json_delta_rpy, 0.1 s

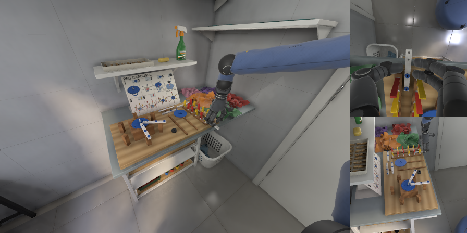R 677 -371 47, 0 -1 -100, -38 93 -1, 21, tips 0 -23 158, 15 20 160, -15 20 160. Base. Head -10 35. Camera 142 -21 515, 81 -14 -58, -17 -99 0

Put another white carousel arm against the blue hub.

{"arm": {"position": {"x": -0.1, "y": -0.3, "z": -2.7}}}
